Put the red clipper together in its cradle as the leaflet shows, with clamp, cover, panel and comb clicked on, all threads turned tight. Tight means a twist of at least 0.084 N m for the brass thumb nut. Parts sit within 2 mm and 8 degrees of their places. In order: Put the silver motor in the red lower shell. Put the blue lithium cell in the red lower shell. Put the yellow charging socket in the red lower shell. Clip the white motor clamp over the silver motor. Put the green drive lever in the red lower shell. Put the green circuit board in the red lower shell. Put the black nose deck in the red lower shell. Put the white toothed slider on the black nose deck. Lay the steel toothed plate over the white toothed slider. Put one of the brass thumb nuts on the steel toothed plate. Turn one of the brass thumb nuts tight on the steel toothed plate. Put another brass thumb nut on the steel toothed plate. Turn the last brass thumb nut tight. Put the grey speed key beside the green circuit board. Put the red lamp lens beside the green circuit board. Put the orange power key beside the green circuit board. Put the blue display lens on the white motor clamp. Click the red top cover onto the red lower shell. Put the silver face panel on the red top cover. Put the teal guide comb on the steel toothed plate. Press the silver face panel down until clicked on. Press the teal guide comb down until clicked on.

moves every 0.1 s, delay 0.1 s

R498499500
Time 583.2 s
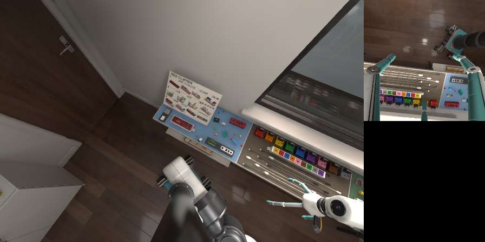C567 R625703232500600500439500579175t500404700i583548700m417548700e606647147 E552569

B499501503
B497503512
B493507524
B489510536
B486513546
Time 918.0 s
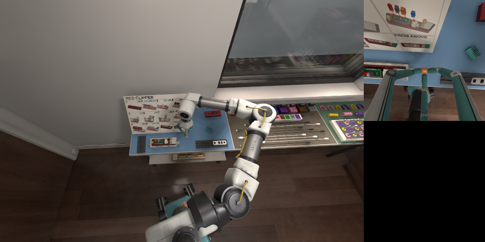C559 R497730361500600500597500477011t500486699i512508699m494504698e581643344 E478560

R445499485501440501500e453498518
R445499485501439501500e452500516
R446499485500439501500e451502514
R448500486500440501500e454502511
R453503488501447501500e459504508
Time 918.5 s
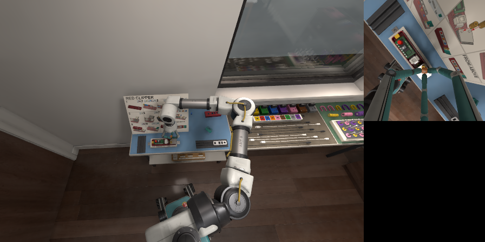C559 R474729355499600500578501562011t500486699i512508699m494504698e560642351 E478560

R461506490501457501500
R476513492501473501500
R488518495
R496514498
R499507499500499500500
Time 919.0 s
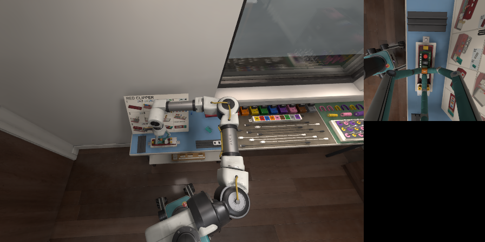C559 R462735352499600500540501592011t500486699i512508699m494504698e550646354 E478560

hold
hold
hold
R500499499501502501500
R500499499501504501500
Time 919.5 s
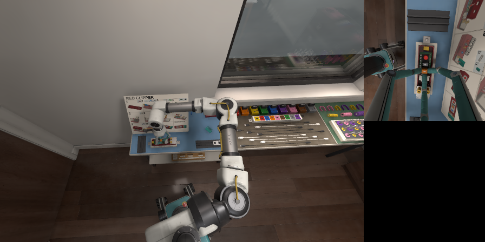C559 R462736353499600500540501592011t500486699i512508699m494504698e549646354 E478560

R500501499
R500502499
R500503499500501500500
R500502499
hold
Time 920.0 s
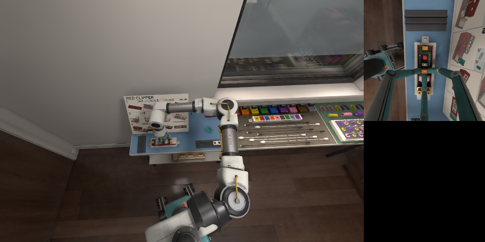C559 R462737353498600500543501590011t500486699i512508699m494504698e550647354 E478560

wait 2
R500498498
R500497498
R499495499
R499495499
R499496499
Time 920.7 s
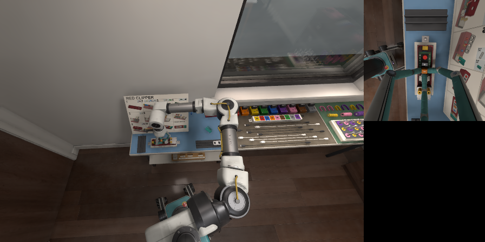C559 R462737353498600500543501590011t500486699i512508699m494504698e550646354 E478560

hold
hold
hold
R499499498499502500500
R499499498498503500500
R500500499
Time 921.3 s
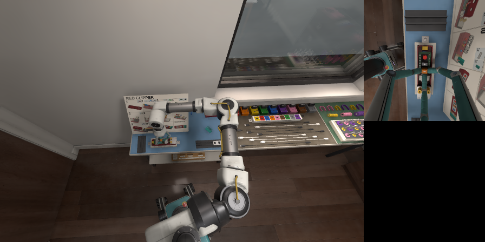C559 R462736353498600500544501590011t500486699i512508699m494504698e550647354 E478560

R500502499
R500503499
hold
R500501499
hold
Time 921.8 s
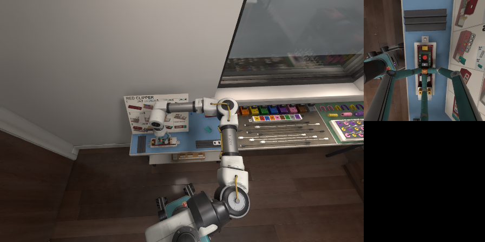C559 R462737352498600498546502589011t500486699i512508699m494504698e550647354 E478560

hold
hold
hold
R499500498t500503499i497495498
Rt500501500i499498500
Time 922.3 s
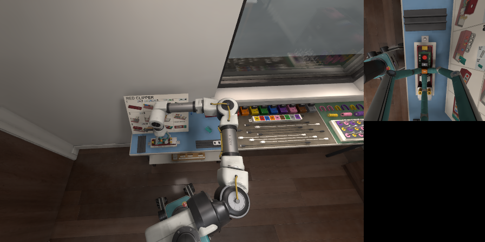C559 R462738353498600499546502589011t500486699i512508699m494504698e550647354 E478560

Rt500499500i501500500
Rt500498500i501500500m499501500
R500499499t500498500i501501500m498501500
Rt500497500i502501500m497502500
Rt500496500i503502500m496502500
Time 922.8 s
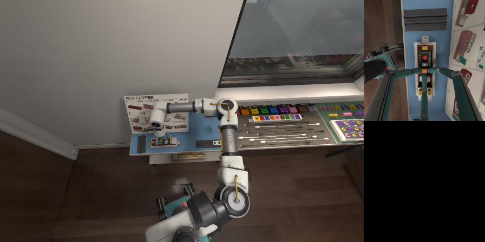C559 R462738352498600498546502589015t500484699i514509700m493504698e550648354 E478560

Rt500498500i502501500m494504501
Rt500499500m493504501
Rm494503501
Rt500498500i502500500m495503501
R499497499
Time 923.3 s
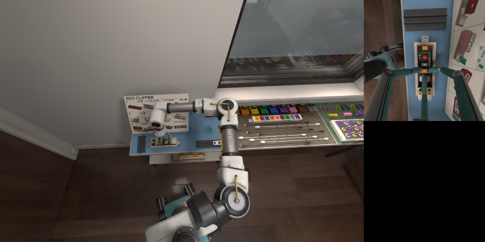C559 R462738352498600498546502589026t500481699i516510700m484509699e550648354 E478560

R499496499t500498500m498501501
R499492499
R500489499m499500500
R500485499
R500484499
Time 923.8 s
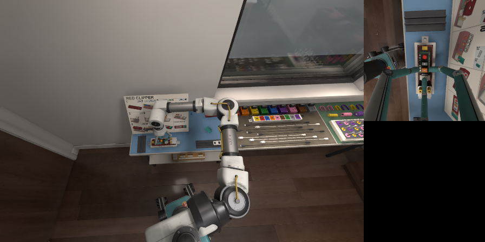C559 R462735353498600498546502589029t500479699i518510700m482510699e551646354 E478560

R500487499
hold
hold
hold
R514497503500509500500t500502500i498499499m502499500
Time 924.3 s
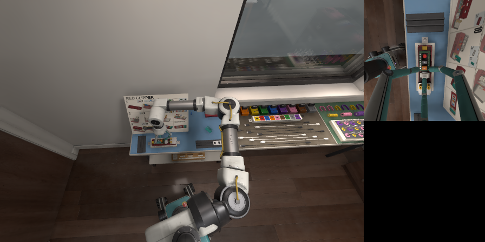C559 R462732353498600499546502589030t500479699i518510700m482511699e551645353 E478560

R530495507500519501500t500504499i494496498m505497499
R545495511500535502500t500513496i482490493m516491494
R552496512500548502500t500501500i498499500m502499500e556498487
R555498513500557502500t500508498i491495497m510494497e559498483
R555498514499560502500t500494503i510506504m492505504e557499480
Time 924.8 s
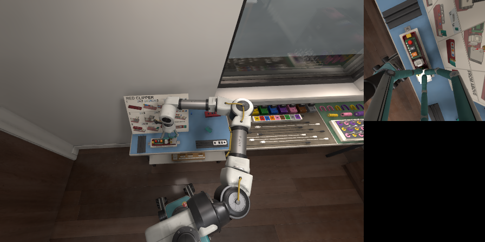C559 R477730357495600500579504561010t500486698i508505697m491505697e566644351 E478560

R555498514499561503500e558501476
R555499514499561503500
R556499513498562504500
R556500513498562504500
R556499514497562505500
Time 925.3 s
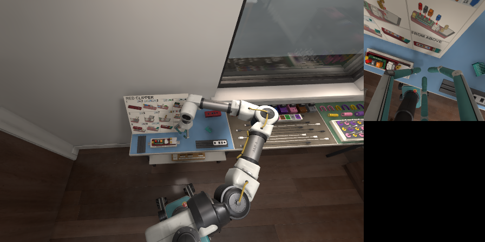C559 R501730363491600504596509475023t500482700i515509699m485509700e590644340 E478560

R554499514497561505500
R551499517496561506500e541507465
R546499521496561506500e532506470
R535500530495561507500e521503480
R524502538495561508500
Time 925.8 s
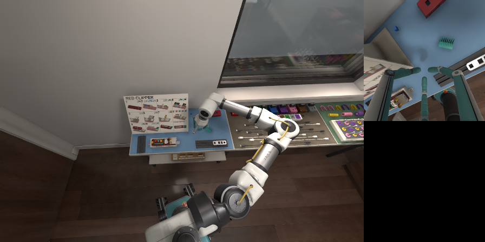C559 R522730372488599508538512408023t500482700i516509699m485509700e608648326 E478560

R513502547495561508500
R506502552494559508500
R500503552495554507500
R496506549496546507500
R489508543498530505500
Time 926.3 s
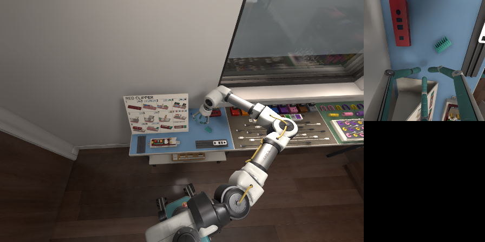C559 R527731392485598512453503412023t500482700i516509699m485509700e607648326 E478560

R484510537e474502522
R478512532e469500524
R475514528e468504524
R472515527e466505523
R473515525e467508521
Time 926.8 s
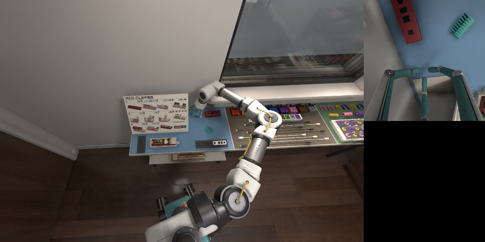C559 R519737408484598513437500422023t500482700i516509699m485509700e595649336 E478560

R480509517e477508514
R490504507e487505508
R497500501e497504502
hold
R499498499500500500500
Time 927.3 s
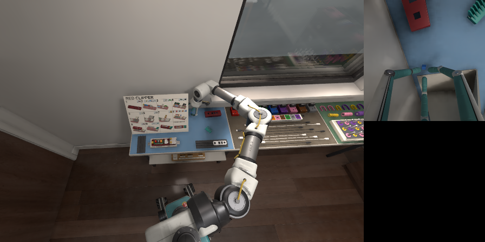C559 R513741414484598513437500422023t500482700i516509699m485509700e587651342 E478560

hold
hold
hold
R499505500500501500500
R499511501500502500500
R498514502
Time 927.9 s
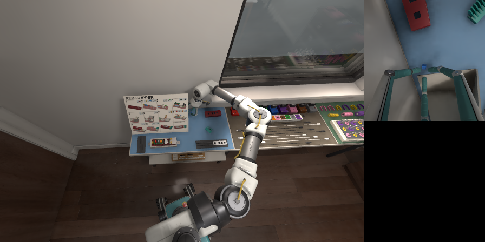C559 R513741414484598513437500422023t500482700i516509699m485509700e586651342 E478560

R498512501
R499507500
hold
hold
hold
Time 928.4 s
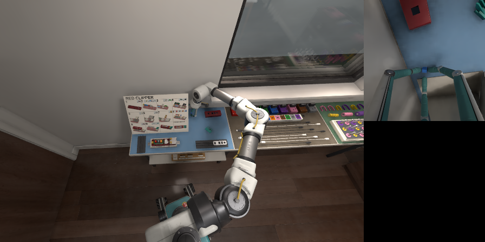C559 R513746415484598513436500423023t500482700i516509699m485509700e585653343 E478560

Rt500504500i498499500m503498500
Rt500506500i496497500m505497500
hold
Rt500503500i496498500m503498500
Rt500503499i497498499m503498499
Rt500505498i495497498m504497498
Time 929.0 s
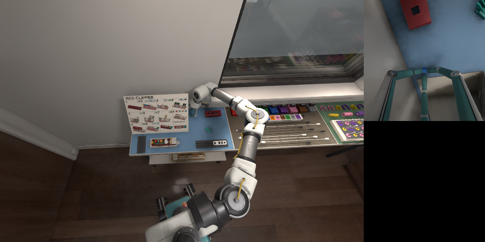C559 R513746415484598513436500423014t500487700i512508700m490506700e585653343 E478560

Rt500506498i495496498m505497498
R500497498i495495498
R500495498
R501491498
R501489498
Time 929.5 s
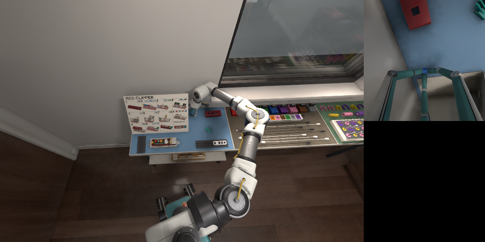C559 R513745415484598513436500423008t500489699i511508699m495503698e585653343 E478560

R501487497
R501488497
R501491497
hold
hold
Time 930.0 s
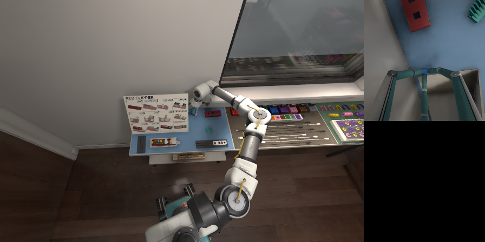C559 R514741414484598513436500423008t500489699i511508699m495503698e586651342 E478560

hold
R510492488
R520486478
R528481470
R529480467i496493498
R525482466
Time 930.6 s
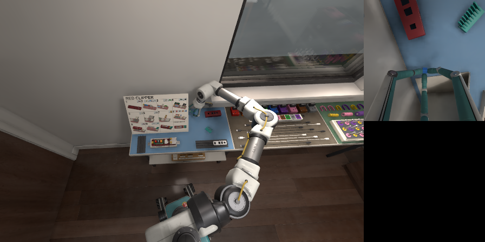C559 R519738409484598514436500423008t500489699i511508699m495503698e594650337 E478560

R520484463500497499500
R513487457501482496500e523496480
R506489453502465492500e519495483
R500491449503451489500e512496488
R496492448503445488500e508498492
